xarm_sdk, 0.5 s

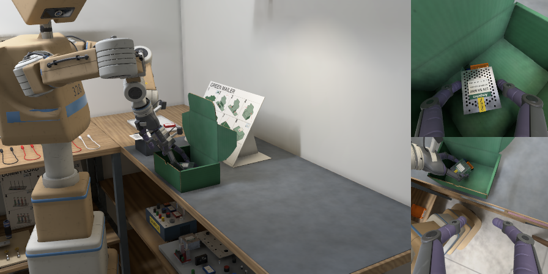R 348 -173 182, 25 30 -92, 60 -80 -9, 48, tips 0 -33 146, 0 32 146. L 456 34 30, 57 -20 -80, -33 -94 0, 65, tips 0 41 146, 0 -41 147. Base. Camera 301 -1567 659, 14 94 -30, 99 -15 -2
right.set_servo_cartesian([347.6, -172.7, 182.1, -174.1, -22.1, 34.5])
right.set_gripper_position(326)
right.move_thumb(0.0, -32.6, 145.9)
right.move_index(0.0, 32.4, 146.4)
left.set_servo_cartesian([455.8, 33.8, 30.3, -179.7, -37.1, -19.7])
left.set_gripper_position(439)
left.move_thumb(0.0, 41.0, 145.7)
left.move_index(0.0, -40.8, 146.7)
base.move(0.0, 0.0, 0.0)

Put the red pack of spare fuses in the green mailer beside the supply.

right.set_servo_cartesian([347.6, -172.8, 182.0, -174.2, -22.1, 34.6])
right.set_gripper_position(330)
right.move_thumb(0.0, -32.9, 146.0)
right.move_index(0.0, 32.7, 146.4)
left.set_servo_cartesian([455.3, 34.1, 49.6, -179.6, -37.1, -19.7])
left.set_gripper_position(459)
left.move_thumb(0.0, 43.3, 145.7)
left.move_index(0.0, -42.9, 146.7)
base.move(-0.1, 0.2, 0.0)
